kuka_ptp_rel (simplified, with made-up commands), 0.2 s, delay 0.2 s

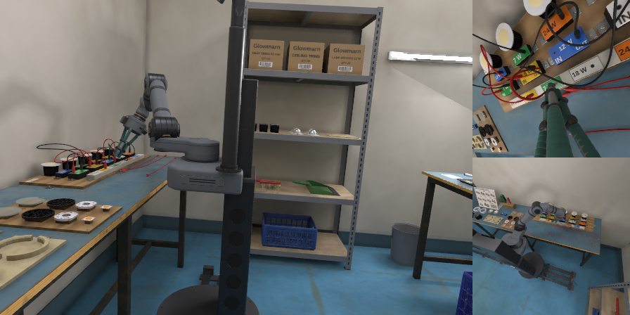R joints 2 61 43 79 9 82 -111, 530 -300 847, 39 33 -86, 23 -94 -26, 9. Torso joints 631. Base. Camera -139 1271 1124, 5 -99 -16, -100 -6 6

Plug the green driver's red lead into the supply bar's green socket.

PTP_REL {A1 1.62, A2 -1.82, A3 1.29, A4 -1.38, A5 -1.30, A6 1.95, A7 0.65}
GRIP(0.0)
